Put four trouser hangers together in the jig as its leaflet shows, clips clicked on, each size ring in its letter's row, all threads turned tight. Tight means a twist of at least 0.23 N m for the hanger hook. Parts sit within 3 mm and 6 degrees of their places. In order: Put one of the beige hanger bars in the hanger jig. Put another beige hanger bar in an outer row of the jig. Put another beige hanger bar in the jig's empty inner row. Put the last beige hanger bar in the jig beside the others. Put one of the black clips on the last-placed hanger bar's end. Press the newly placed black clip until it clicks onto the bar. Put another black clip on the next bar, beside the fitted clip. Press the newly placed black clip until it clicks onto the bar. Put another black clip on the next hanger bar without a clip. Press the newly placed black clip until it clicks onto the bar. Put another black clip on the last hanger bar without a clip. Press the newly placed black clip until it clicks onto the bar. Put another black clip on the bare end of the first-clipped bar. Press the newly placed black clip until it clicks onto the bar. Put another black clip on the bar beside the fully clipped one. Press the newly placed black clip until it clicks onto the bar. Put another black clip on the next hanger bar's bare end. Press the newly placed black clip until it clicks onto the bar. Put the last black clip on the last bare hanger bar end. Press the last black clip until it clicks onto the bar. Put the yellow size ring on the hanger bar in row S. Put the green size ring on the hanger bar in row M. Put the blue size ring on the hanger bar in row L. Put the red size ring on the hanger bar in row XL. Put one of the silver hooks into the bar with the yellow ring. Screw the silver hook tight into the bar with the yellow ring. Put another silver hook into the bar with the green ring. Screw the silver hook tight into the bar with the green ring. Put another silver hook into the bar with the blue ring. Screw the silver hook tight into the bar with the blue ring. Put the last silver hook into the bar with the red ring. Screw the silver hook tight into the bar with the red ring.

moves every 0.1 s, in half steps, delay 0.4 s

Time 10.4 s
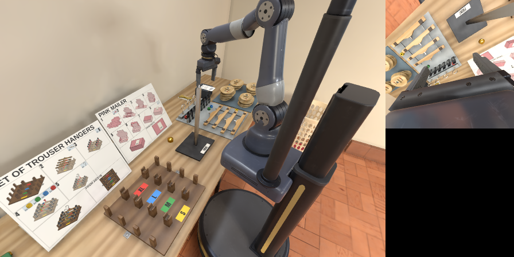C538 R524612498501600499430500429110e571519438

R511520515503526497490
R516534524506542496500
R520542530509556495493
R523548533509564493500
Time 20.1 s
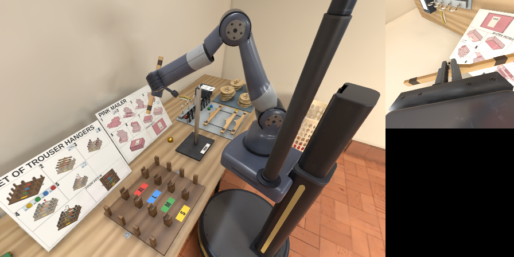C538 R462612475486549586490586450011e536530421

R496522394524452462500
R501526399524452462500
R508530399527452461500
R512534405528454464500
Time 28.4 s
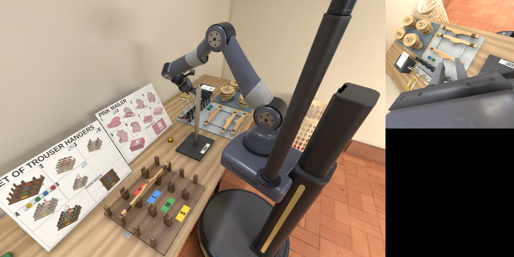C538 R520637513571567520517512402028e532546460

R588574528494536504500
R581572523494532504503
R576570516495528502500
R568568513497524503500
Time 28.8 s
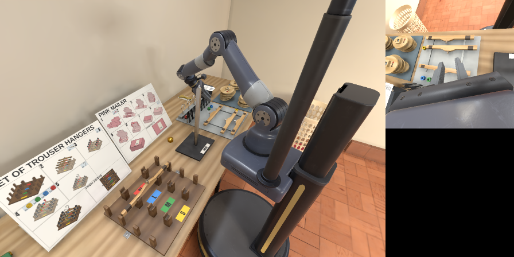C538 R540652523571570492483506402028e538556478

R557570509497520503500
R547568507497516501500
R532556502499510502500
R517536501501506503500
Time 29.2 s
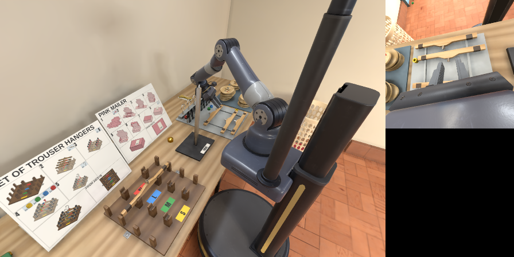C538 R556668528566571473461501408031e546567490

R504516500
R503506499500500500500
R501500498
hold
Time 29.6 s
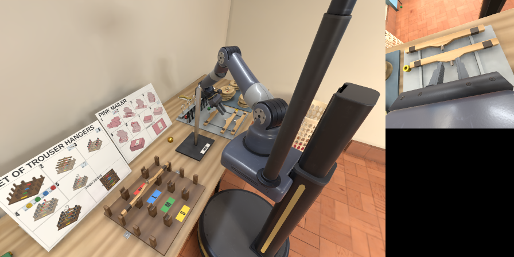C538 R563680529562571467453500412031e550576497

hold
hold
R501498498
R500498496
hold
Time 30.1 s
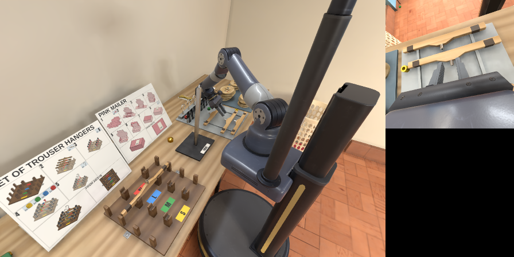C538 R563681529562571467453500412031e550576497

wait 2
R505508498
R509522495
R511536494
R512542492501498498500
R509538493
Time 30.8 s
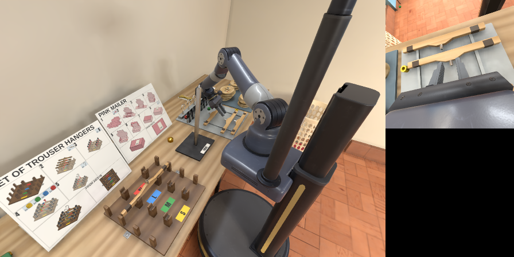C538 R563681528562571467453500412031e550577497

R506528496
R504514500500500500500
hold
hold
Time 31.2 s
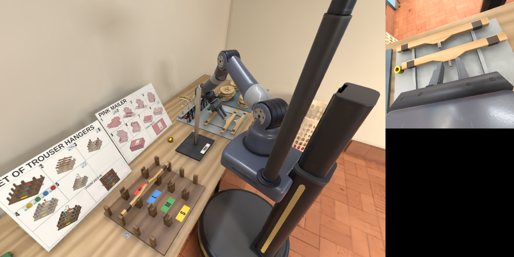C538 R565689527563570467454500411031e550582499

R501498498
R501498498500500500469
hold
hold
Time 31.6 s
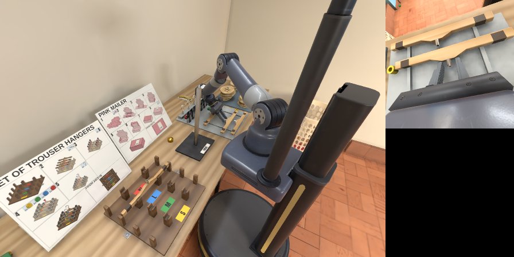C538 R566692527563570467454500411031e550584499

hold
hold
hold
hold
hold
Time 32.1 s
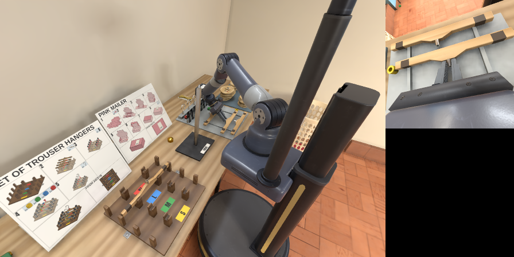C538 R566691527563570467454500411011e550584499

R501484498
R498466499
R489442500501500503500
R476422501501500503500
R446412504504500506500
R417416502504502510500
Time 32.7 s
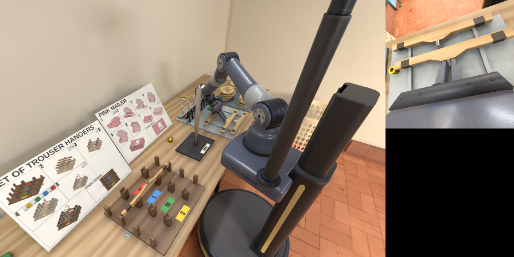C538 R565688527563570467454500411011e550581498

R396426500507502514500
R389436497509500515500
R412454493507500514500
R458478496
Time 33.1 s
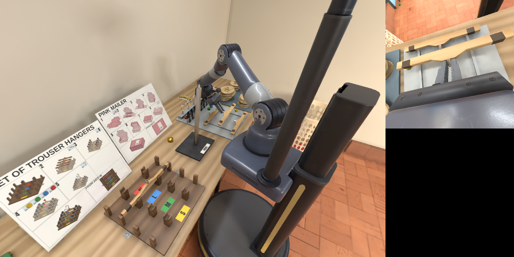C538 R554671528559574469454500411001e547569492

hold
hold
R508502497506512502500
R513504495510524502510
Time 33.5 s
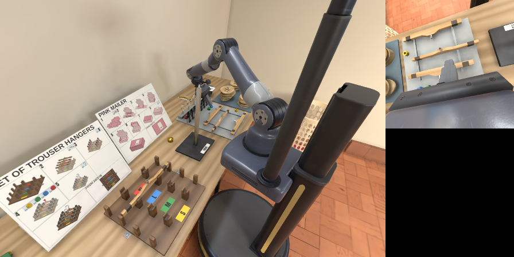C538 R537662527553580472453500411000e542564486

R519508495516540504508
R526512494521552507507
R531514493525560508500
R531514493525562508504
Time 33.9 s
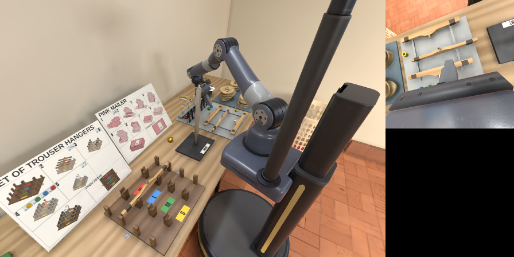C538 R538662527550582471446503416003e544563487

R530514495525562508500
R529514497525562508504
R529512499523556507500
R525508497519548506500
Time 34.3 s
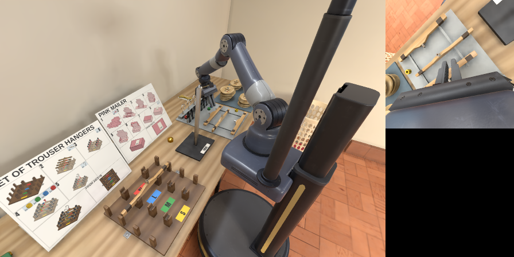C538 R544666526532589468416511446014e552557487

R519506497516538504500
R513506499512528503503
R513506499509524504500
R513504499509522504500
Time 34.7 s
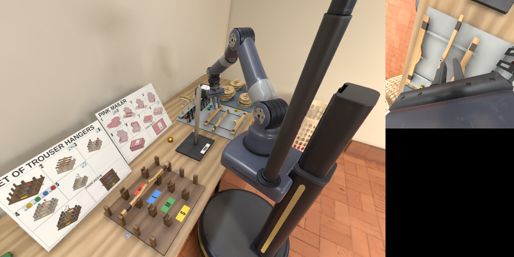C538 R549669525515595474402512487018e561551486

R513504499510522502500
R513506499510522502503
R513506499509524504500
R513506499509524504500
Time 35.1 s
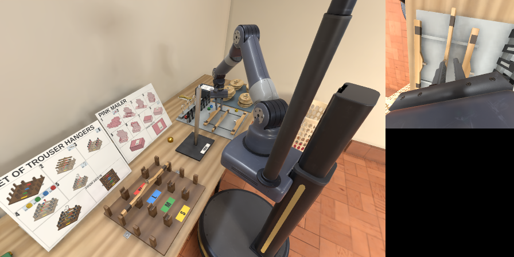C538 R552670525508597479401510508021e564548485

R513508501510522502500
R513510501510522502503
R513512499512524503500
R513514499510524502500
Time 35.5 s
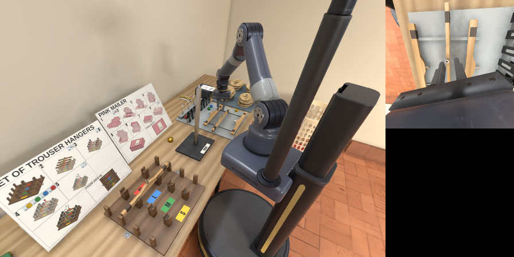C538 R555672525503599485404507526024e567547484

R510518498507518503500
R507522499506512502500
hold
R503504499
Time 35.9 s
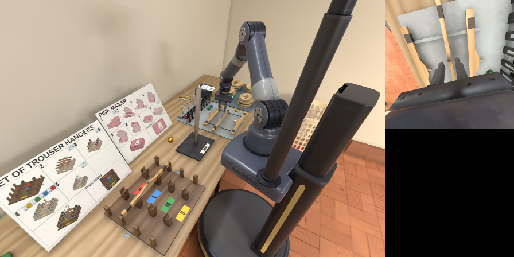C538 R558674526500600493410503543027e569546484

hold
hold
hold
R498512499
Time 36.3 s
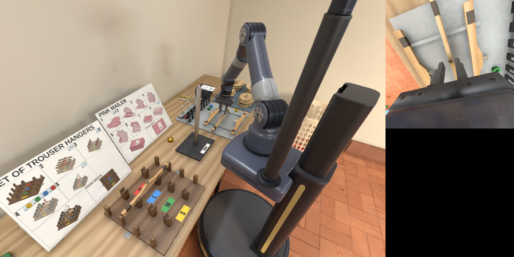C538 R558678526498600495412501548027e570547485

R498528499
R498538499502500501500
R498540499
R498536499
R500530500
R501516498
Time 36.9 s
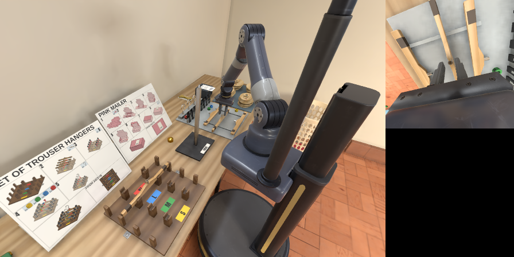C538 R558682526498600495412501548027e569550488

hold
hold
R501498498500500500473
hold
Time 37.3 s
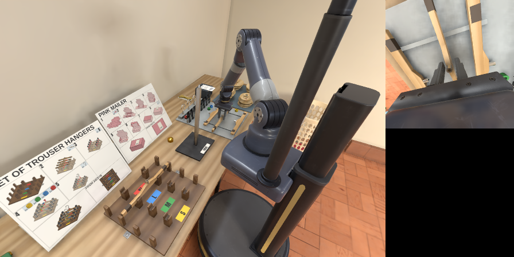C538 R558689526498600496412500548027e568555491

hold
hold
hold
hold
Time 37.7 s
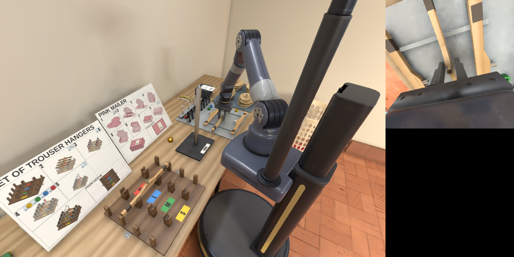C538 R558689526498600496412500548017e568555491

R500484500
R500466500
R492442499
R479422498
R450410496
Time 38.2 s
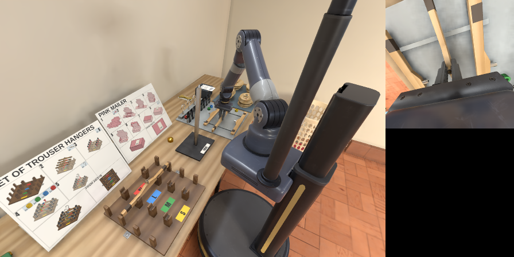C538 R558689526498600496412500548011e568554491

R421412491
R403422488
R395430482
R393438477
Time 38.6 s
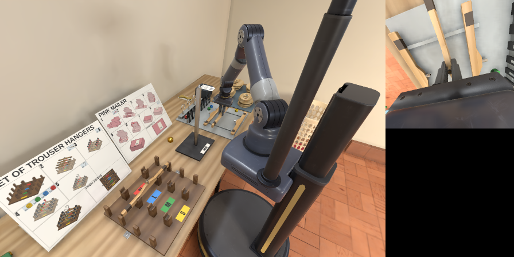C538 R554675526498600496412500548011e567544482

R391440470
R391444459
R393450451499500502500
R399458440
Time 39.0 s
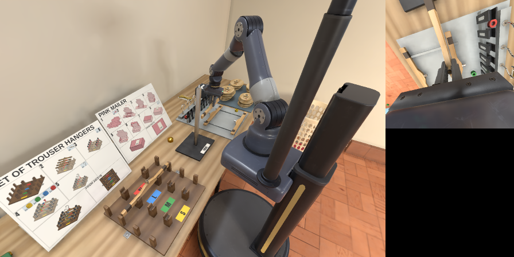C538 R533659522499600496412501548011e558538472

R401466430
R408472420
R412480411
R417490402499500502500
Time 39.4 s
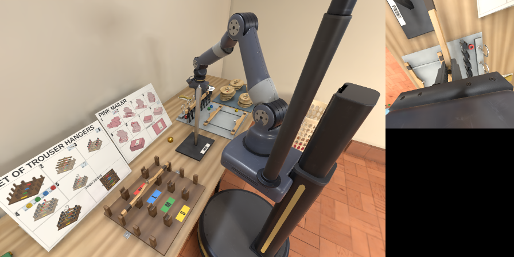C538 R510648513499600496412501548011e550535462

R424498397
R434506392
R441512387
R448516387
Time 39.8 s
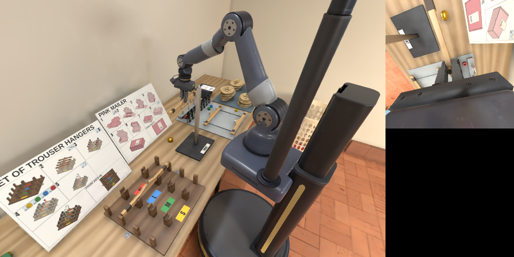C538 R490643495499600496412501548011e542534452

R451520384
R454524381
R457526385
R462526384497502501500
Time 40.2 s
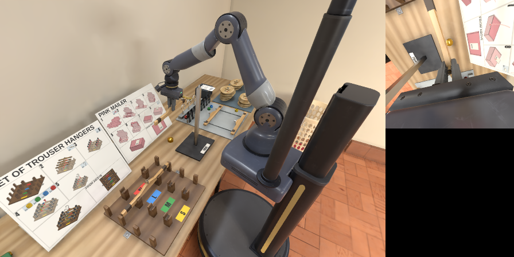C538 R477644475498600497412500548011e537534445

R462528382
R462528382
R462528382
R461526386
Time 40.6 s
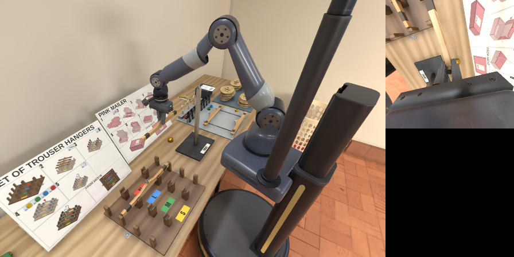C538 R466650446499600497412500548011e528537431

R461526386
R457524385
R455524390
R460532405
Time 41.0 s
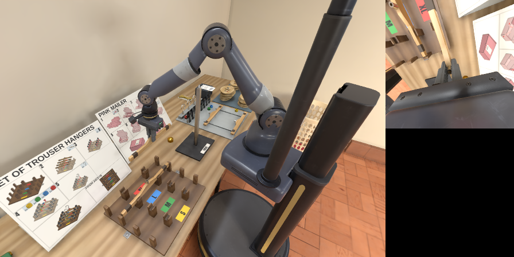C538 R457657420499600496413501549011e521543419

R468538430
R482538460
R493530486
R500516500
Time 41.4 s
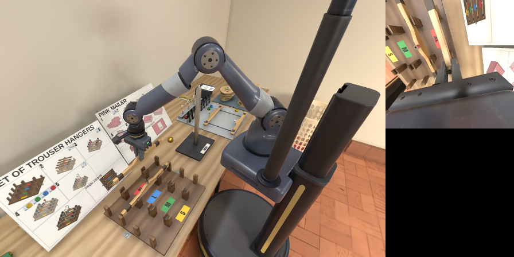C538 R448663396498600497413500549011e514553407

R501504503
hold
hold
hold
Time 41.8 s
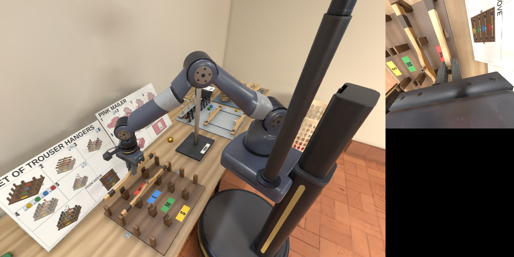C538 R444670388498600496413500549011e510559403

hold
R504498502
R503498503
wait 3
R504508495493500501500
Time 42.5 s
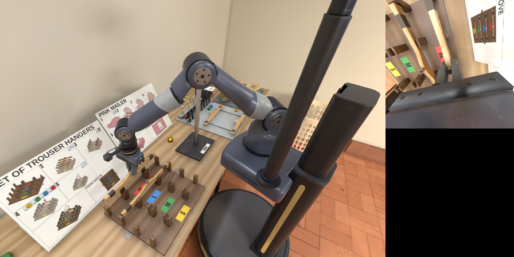C538 R444671389498600496413500549011e510559404

R503516493488500504500
R502520496490500502500
R503518499493500501500
R503516503
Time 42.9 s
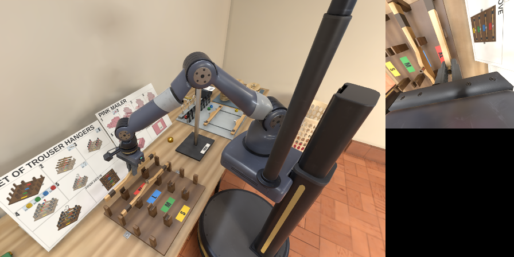C538 R444671388498600494413501549011e510559404

R506514507499500502500
R507512505503500499500
R503510503505500498500
R502510501506500496500
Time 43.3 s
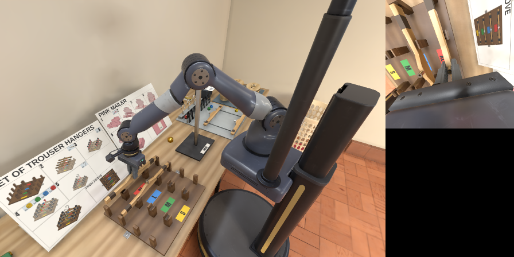C538 R444676388497599489413503548011e509561405

R501508498505500498500
hold
hold
hold
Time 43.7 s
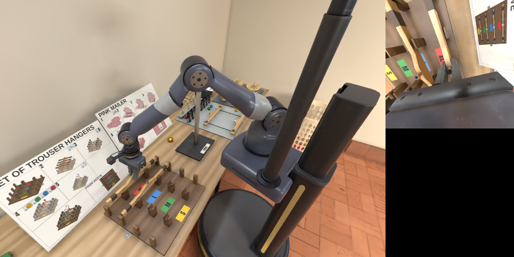C538 R444678388497600491413502548011e508562405

R501500498500500500511
hold
R503500499
hold
hold
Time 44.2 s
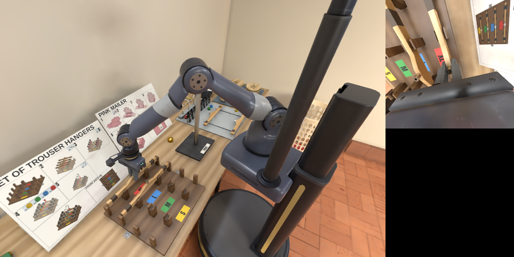C538 R444679388499600494413502549011e507564403

hold
R502484501
R501466503
R504442512500502500500
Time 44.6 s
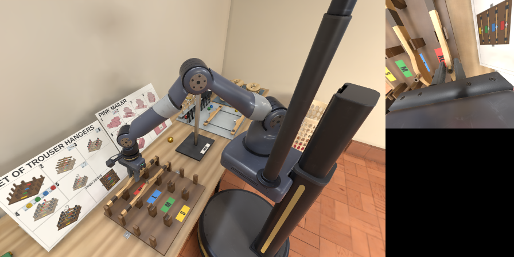C538 R445679388499600494413502548022e507564403

R510428528500506500500
R521434563501516498500
R536456595500524494500
R542468613501528492500
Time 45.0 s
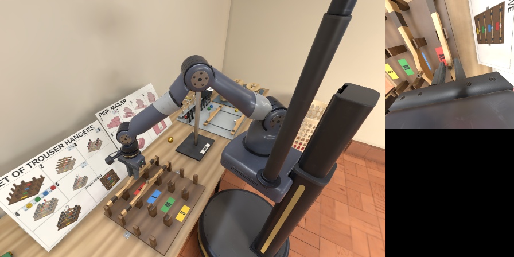C538 R445673389499600494413502549022e509560404

R546472619503530493500
R548476618503530493500
R552478615503530493503
R555482618503530493500
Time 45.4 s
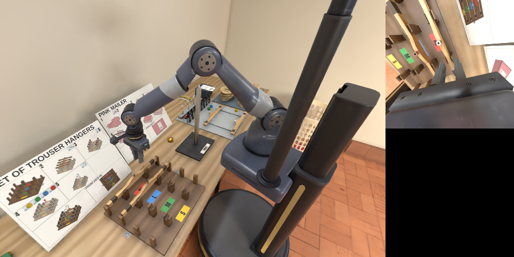C538 R451661407501600494422504562022e516549414

R554486616503530493500
R556488615503530493500
R558490615503530493500
R561494614503530493500
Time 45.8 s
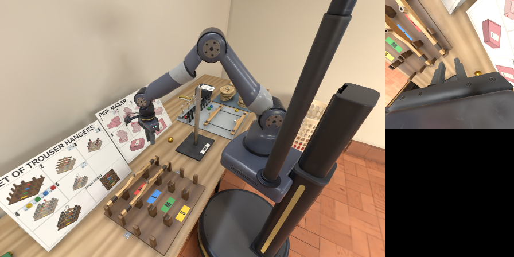C538 R461657432505600495438506578025e522543427

R561498612503530493500
R566500612503532493500
R566502608503530493500
R569506609503530493500
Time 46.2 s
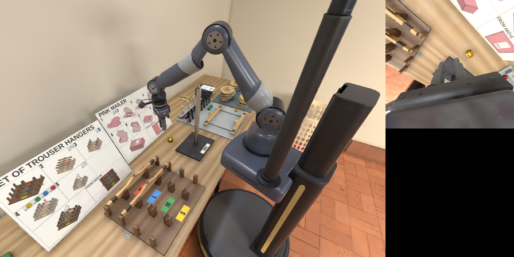C538 R471655454508600495455508589025e526541436

R568510607505530493503
R569512605505530493500
R570516603502530494500
R572520602502528494500
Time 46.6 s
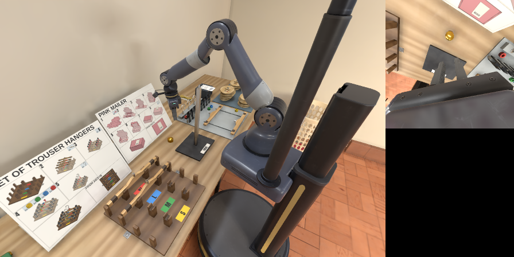C538 R487656481513599494480508598025e532541452

R576520603503530493500
R574522598503530493500
R576528597503530493500
R577530595503528493500
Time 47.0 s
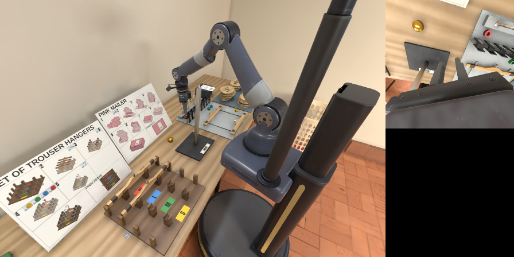C538 R501660504516598493503507600028e537545465

R577530591503528493500
R578534589505528493500
R573536580504524495500
R565542568502522494500
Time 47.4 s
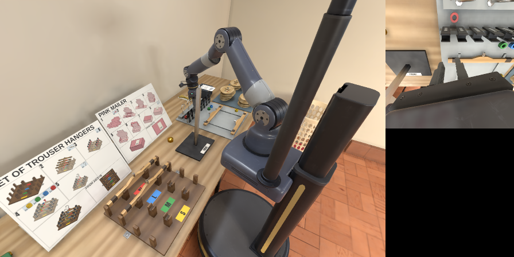C538 R517665525520598490526505597028e543553479

R551546554502518496500
R530542532503510499500
R514532512503504499500
R504516502
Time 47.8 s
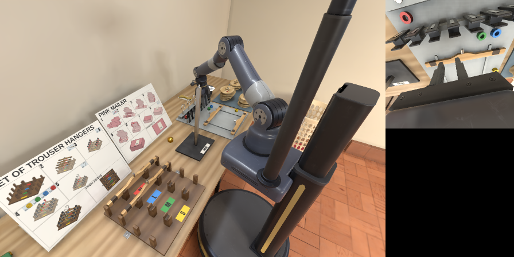C538 R533674543522597488544501590028e550565491

hold
R500498500
hold
R501500498
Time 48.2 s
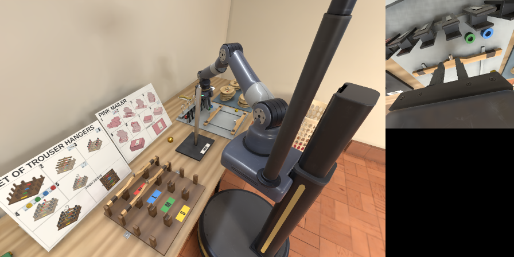C538 R537681548522597487549500587028e551571495

R503508497
R508520497
R512536496498500499500
R513544495
R510538496
R506528496
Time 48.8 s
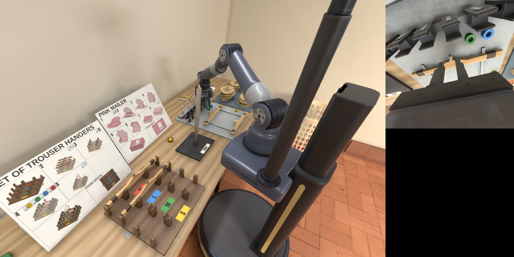C538 R537682548522597488548500588028e551573496

R503514497
hold
R501498498
hold
